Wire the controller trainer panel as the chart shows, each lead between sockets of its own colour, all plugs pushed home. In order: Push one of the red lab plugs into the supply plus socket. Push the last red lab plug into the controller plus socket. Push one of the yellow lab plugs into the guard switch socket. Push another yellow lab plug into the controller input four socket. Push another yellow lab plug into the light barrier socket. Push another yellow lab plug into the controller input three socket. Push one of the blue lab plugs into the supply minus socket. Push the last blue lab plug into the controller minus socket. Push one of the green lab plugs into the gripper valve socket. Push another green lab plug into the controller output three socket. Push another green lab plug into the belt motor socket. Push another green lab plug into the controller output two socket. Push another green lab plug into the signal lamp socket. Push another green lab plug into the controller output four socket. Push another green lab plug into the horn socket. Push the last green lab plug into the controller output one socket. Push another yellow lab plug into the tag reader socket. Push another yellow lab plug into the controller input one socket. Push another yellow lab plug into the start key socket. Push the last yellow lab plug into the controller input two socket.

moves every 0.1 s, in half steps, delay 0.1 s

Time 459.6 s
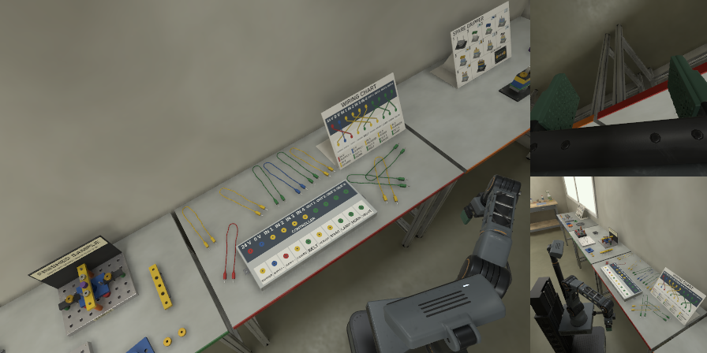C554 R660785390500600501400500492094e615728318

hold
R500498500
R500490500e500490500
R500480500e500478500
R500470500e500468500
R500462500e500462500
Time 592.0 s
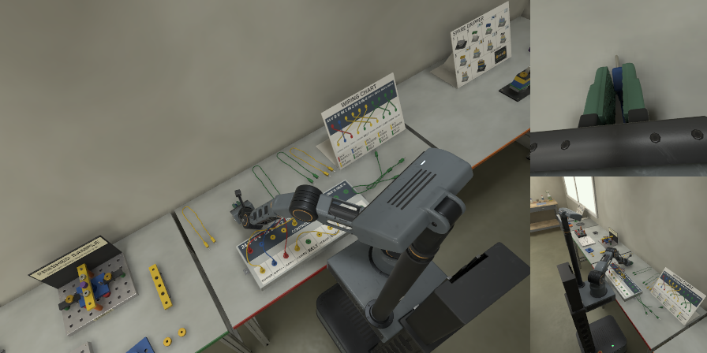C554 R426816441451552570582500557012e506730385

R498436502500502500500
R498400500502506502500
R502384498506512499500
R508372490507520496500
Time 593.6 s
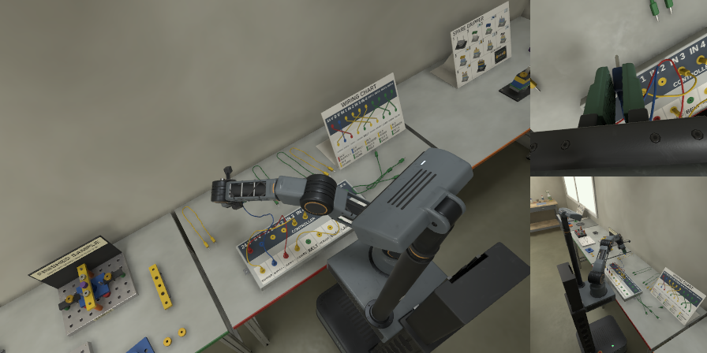C554 R444769417517592534594474523012e514704376

R516540458438494486500
R514548458438492488500
R514552458439490490500
R516558458437490492500
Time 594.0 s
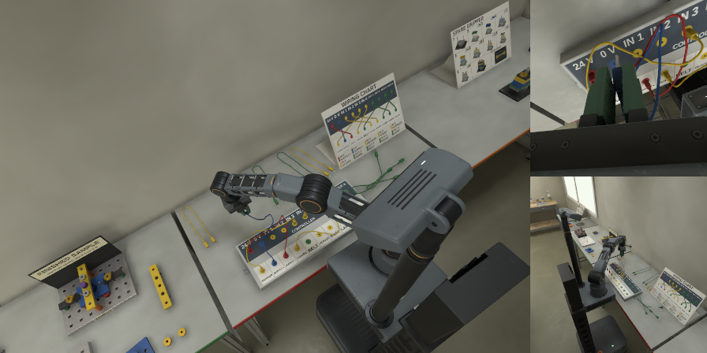C554 R446777409525597494590479539012e512711382

R521564451440490496500
R527574441449492500500
R533578432460494502500
R533564442476496503500
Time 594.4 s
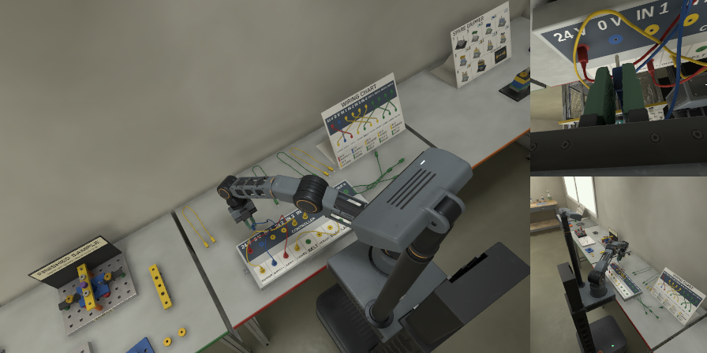C554 R451791398528587459586495550012e510719387

R527542462
R515518483498500500500
R505506495
hold
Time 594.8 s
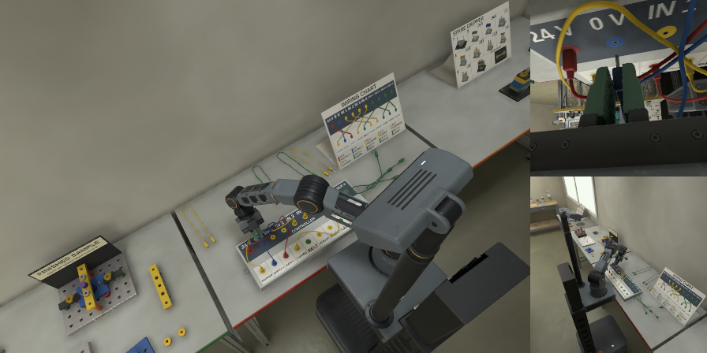C554 R455798390528584453586500551012e510717386

hold
R500508502
R500518502
R500520502
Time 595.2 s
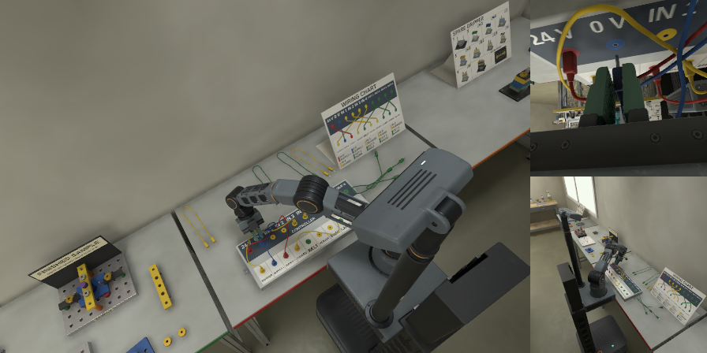C554 R455800391528584453586500551012e510718386

R500516500
R500514500
R500512500
R500508502
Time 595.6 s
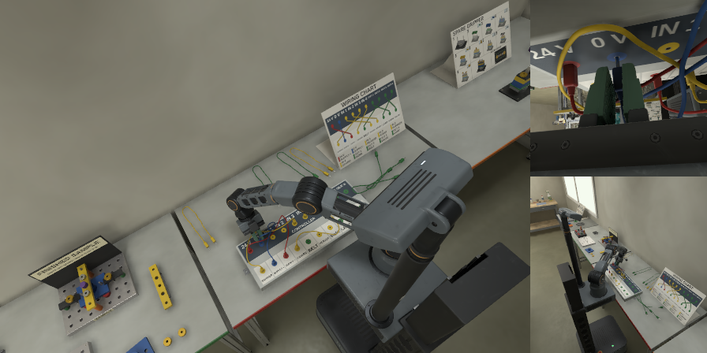C554 R455803391528584453586500551012e509720386

hold
hold
R500502502502500502500
hold
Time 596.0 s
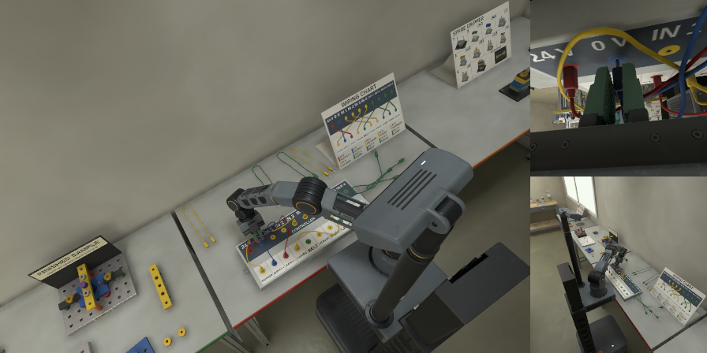C554 R455804391528584453586500551012e509721386

hold
R500510502
R500518502
R500522502
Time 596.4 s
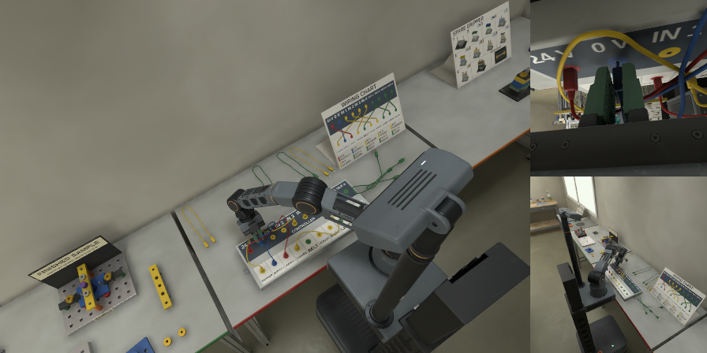C554 R455805391528584453586500551012e509720386

R500524502
hold
hold
R498502500500500500500
hold
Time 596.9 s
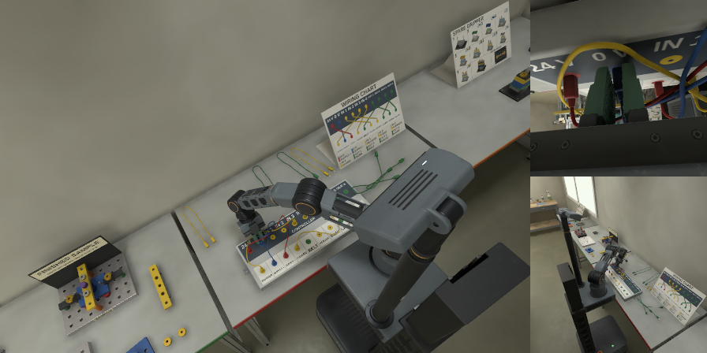C554 R455806391528584453586500551012e508722387

hold
hold
R500500500500500500500
hold
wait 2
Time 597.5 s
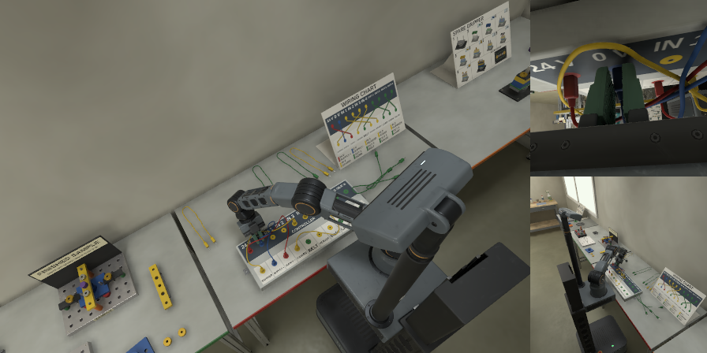C554 R455806391528583453586500551012e508722387

R500500500500500500515
R500500500500500500512
hold
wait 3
R500500500500500500508
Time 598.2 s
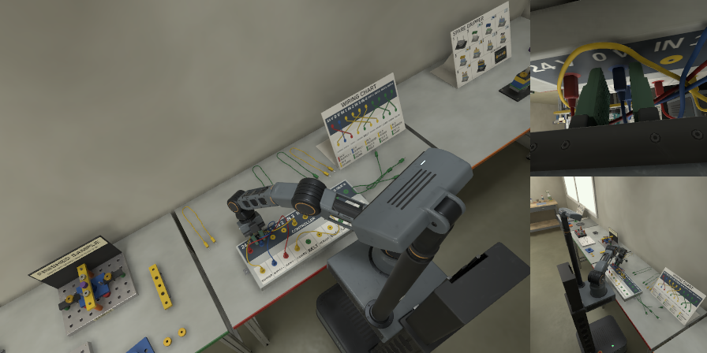C554 R455806391528583453586500551024e508722387

R495488507502500502500
R487470517
R483436526
R480404533
R491386518
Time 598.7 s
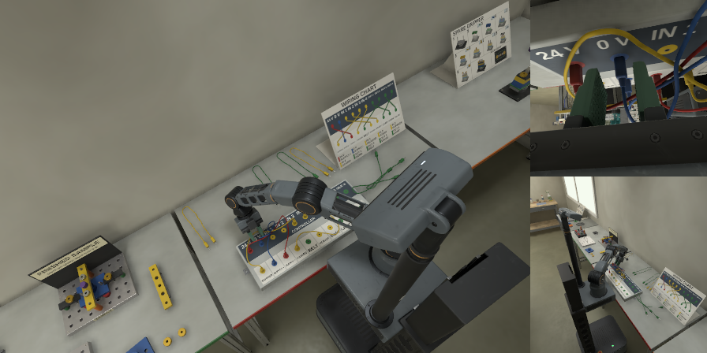C554 R453800394528584454586500551032e509721387

R510388488500500498528
R518408470
R517436472500500500500
R511466483
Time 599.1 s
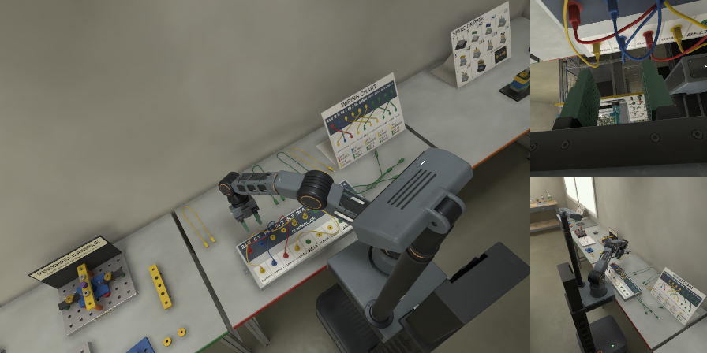C554 R454777393528584454586499551049e514710385

hold
R502498498
hold
hold
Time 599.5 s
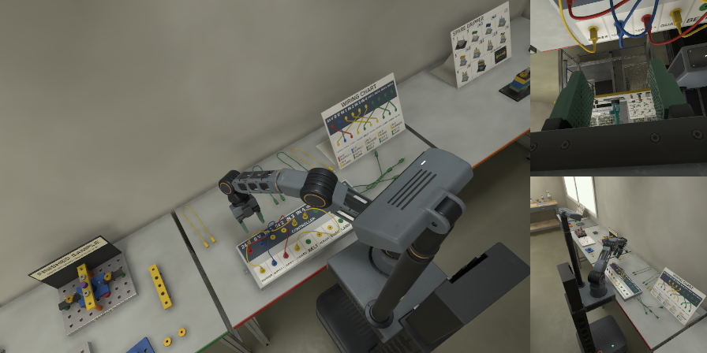C554 R455773391528584454586500551060e516706383

B496500500
R500500500 B486500500
B471500501
B457500501
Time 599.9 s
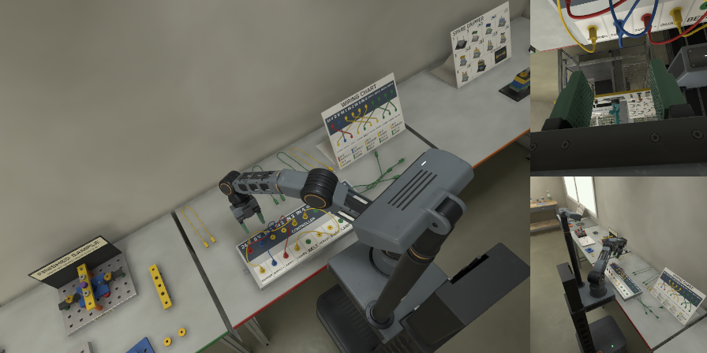C554 R456773390528584454586500551060e517706382

B447500502
B441500502
B437500502
B438500502
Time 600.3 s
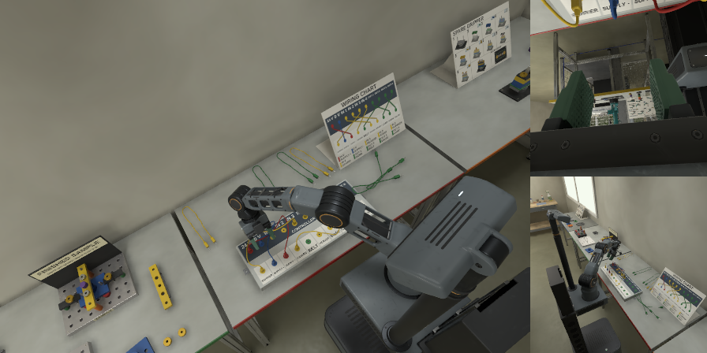C554 R466773371528584454586500552060e527706364

B442500501
B450500501
B462500501
B476500501
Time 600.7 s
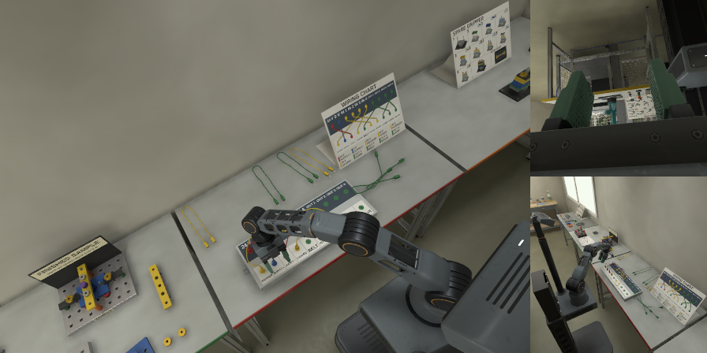C554 R479773349528584454586500552060e539706343

B490500501
B498500508
B501500521
R500500498 B500500538
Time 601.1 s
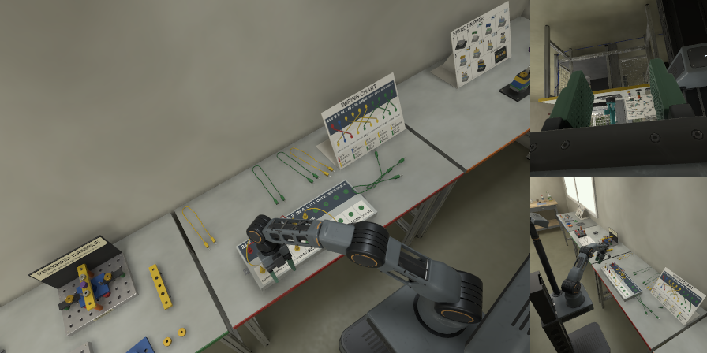C554 R481773343529584454585500552060e542706337

B500500551
R499500496 B500500562
B501500569
B501500575
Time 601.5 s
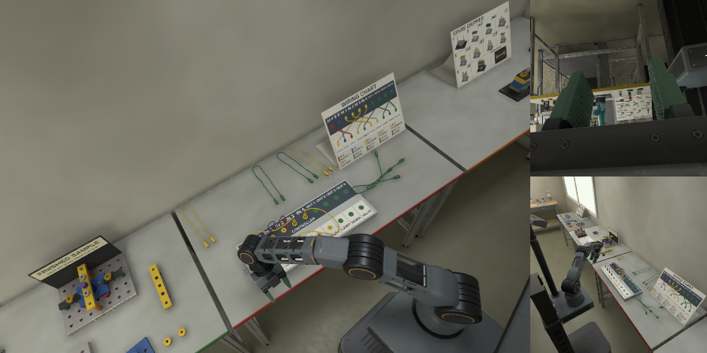C554 R477773325535584458577500563060e538706327

B500500577
B500500576
B500500571
R500500500 B500500563
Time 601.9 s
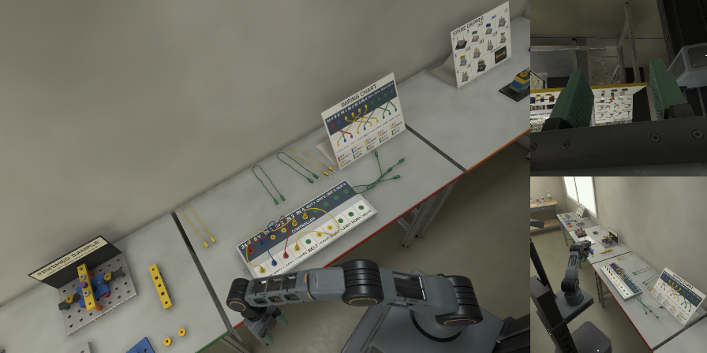C554 R474773295543584467562500579060e533706310

B500500552
B500500539
R499500504 B500500525
B500500511
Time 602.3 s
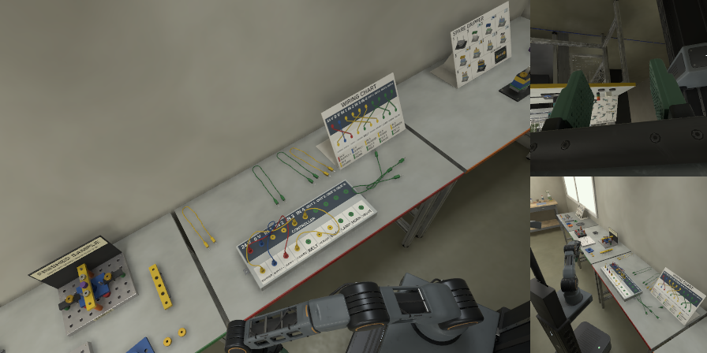C554 R477773273547584474548499588060e533706297

B506500502
R500500502 B517500499
B530500499
B541500499
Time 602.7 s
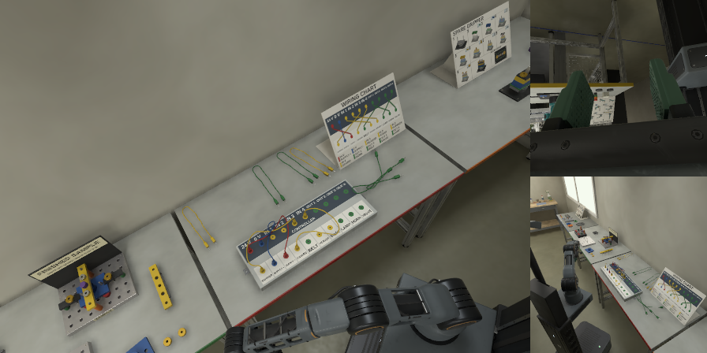C554 R475773272548584475547500589060e530706297

B550500499
B558500499
B564500499
B568500500
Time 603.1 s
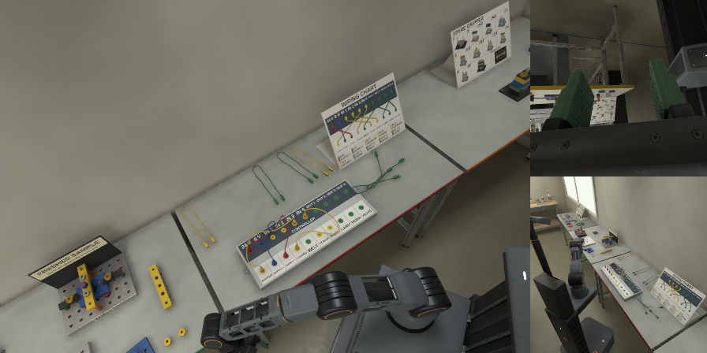C554 R457773282548584475547500588060e513706307

B568500500
B566500500
B561500500
B554500500
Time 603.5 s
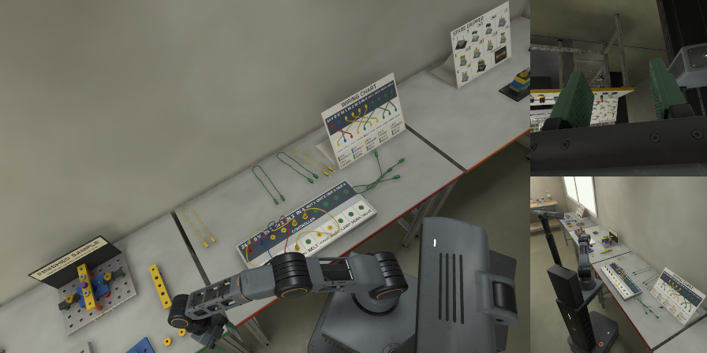C554 R433773295548584475547500588060e488706320

B546500500
R502498500 B535500500
B523500500
B510500499
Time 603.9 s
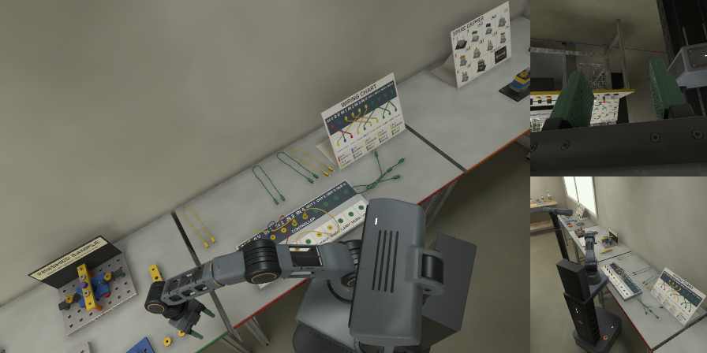C554 R415773305548584475547500588060e471706330

B504500493
B504500481
R498500502 B507500464
B510499449
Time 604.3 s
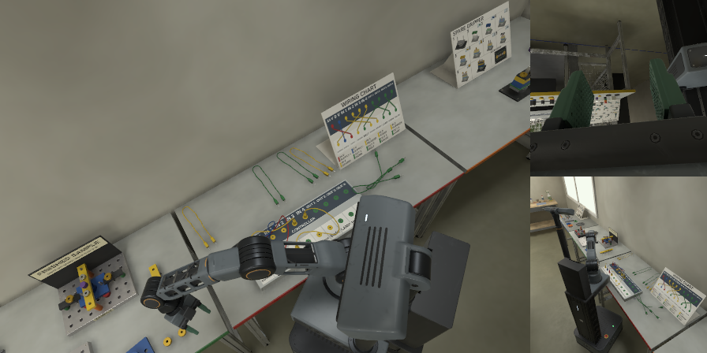C554 R412773309547584474549500587060e468706333

B513499438
R501500504 B516499431
B517499427
B517499424
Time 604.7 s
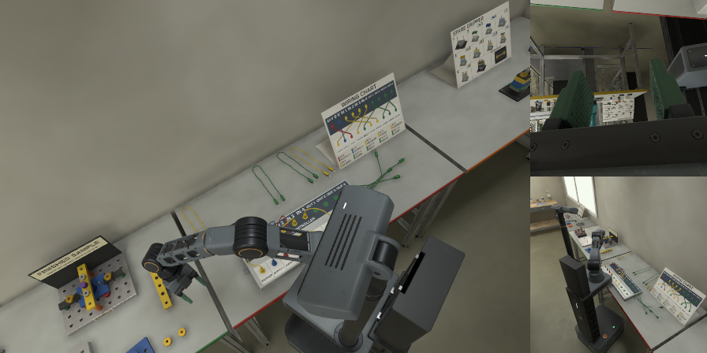C554 R405773335542584467563500578060e464706349

B516499426
B515499431
B513499440
B511499452
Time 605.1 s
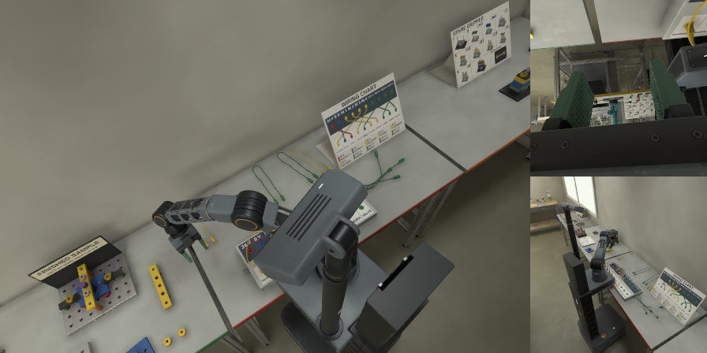C554 R403773370534584458578500563060e464706371

R500498498 B508499467
R499500496 B504499482
hold
R501500496
